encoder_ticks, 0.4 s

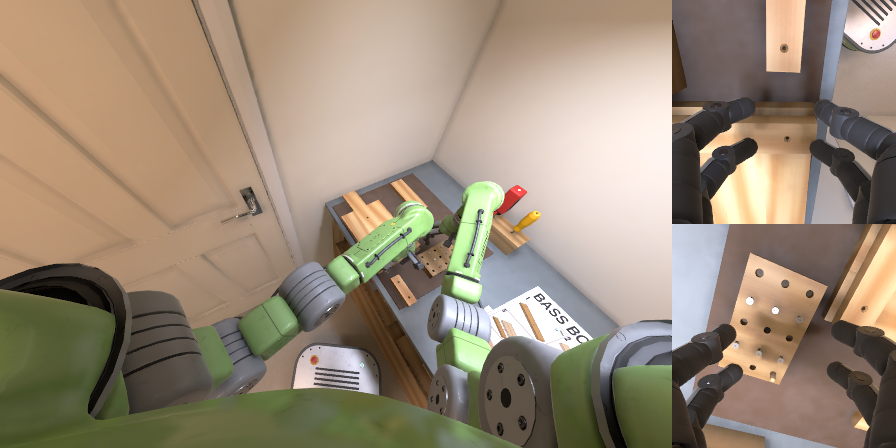R joints 17 -5 52 64 58 -145 -16, 492 -324 120, 0 1 -100, 55 84 1, 72, tips 18 -44 146, 18 44 147, -18 44 146, -18 -43 146. L joints -45 7 68 16 36 -110 24, 430 -158 92, 0 0 -100, -55 83 0, 44, tips 18 30 146, 18 -30 146, -18 -30 146, -18 30 146. Torso joints 814. Base. Camera 97 0 798, 55 6 -83, 10 -100 0
2236,1996,2634,2781,2706,400,1872,72,18,-44,146,18,44,147,-18,44,146,-18,-43,146,1538,2124,2826,2229,2458,791,2323,44,18,30,146,18,-30,146,-18,-30,146,-18,30,146,814,0,0,2048

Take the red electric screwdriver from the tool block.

2243,1990,2637,2785,2710,397,1867,72,18,-44,146,18,44,147,-18,44,146,-18,-44,147,1531,2126,2826,2227,2457,790,2330,44,18,30,146,18,-30,146,-18,-29,146,-18,30,146,814,82,55,2047
